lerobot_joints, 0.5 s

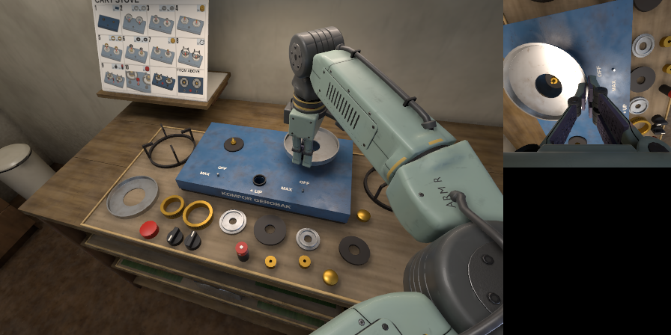R joints 34 101 -83 89 101 -97 -45, 764 113 131, 0 0 -100, -98 -21 0, 2. Torso joints 618. Base. Camera 390 -68 554, 49 46 -74, 62 -78 -8
{"j1.pos": 33.6, "j2.pos": 100.9, "j3.pos": -83.4, "j4.pos": 89.0, "j5.pos": 100.9, "j6.pos": -96.7, "j7.pos": -45.2, "grip.pos": 2, "t1.pos": 618.0, "forward.pos": 0.0, "left.pos": 0.0, "turn_left.pos": 0.0}

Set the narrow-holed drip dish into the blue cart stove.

{"j1.pos": 34.7, "j2.pos": 98.5, "j3.pos": -84.6, "j4.pos": 91.5, "j5.pos": 98.2, "j6.pos": -94.4, "j7.pos": -44.4, "grip.pos": 0, "t1.pos": 618.0, "forward.pos": 0.0, "left.pos": 0.1, "turn_left.pos": 0.0}
